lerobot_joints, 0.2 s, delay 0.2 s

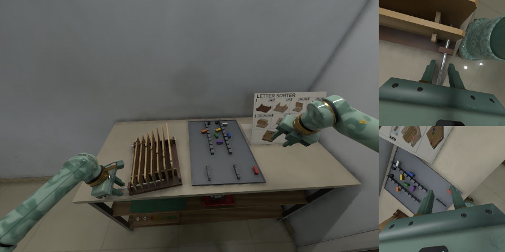R joints 62 67 -57 108 -141 94 -131, 506 -373 991, 35 0 -94, -60 -77 -22, 40. L joints 10 46 -18 109 89 -103 -20, 382 297 816, 6 -25 -97, -98 -21 -1, 32. Torso joints 355. Base. Head 0 42. Camera 144 0 1399, 74 0 -67, 0 -100 0
{"right_j1.pos": 62.1, "right_j2.pos": 67.4, "right_j3.pos": -57.0, "right_j4.pos": 107.7, "right_j5.pos": -141.4, "right_j6.pos": 93.6, "right_j7.pos": -131.5, "right_grip.pos": 36, "left_j1.pos": 10.2, "left_j2.pos": 45.9, "left_j3.pos": -18.2, "left_j4.pos": 109.3, "left_j5.pos": 88.5, "left_j6.pos": -102.6, "left_j7.pos": -19.9, "left_grip.pos": 29, "t1.pos": 355.4, "forward.pos": 0.0, "left.pos": 0.0, "turn_left.pos": 0.0, "pan.pos": 0.1, "tilt.pos": 42.0}

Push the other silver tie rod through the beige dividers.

{"right_j1.pos": 62.2, "right_j2.pos": 67.5, "right_j3.pos": -57.0, "right_j4.pos": 107.8, "right_j5.pos": -141.4, "right_j6.pos": 93.7, "right_j7.pos": -131.5, "right_grip.pos": 36, "left_j1.pos": 2.2, "left_j2.pos": 53.8, "left_j3.pos": -7.9, "left_j4.pos": 106.6, "left_j5.pos": 95.4, "left_j6.pos": -98.7, "left_j7.pos": -31.4, "left_grip.pos": 29, "t1.pos": 354.7, "forward.pos": 0.2, "left.pos": 0.0, "turn_left.pos": 0.0, "pan.pos": 0.1, "tilt.pos": 42.2}
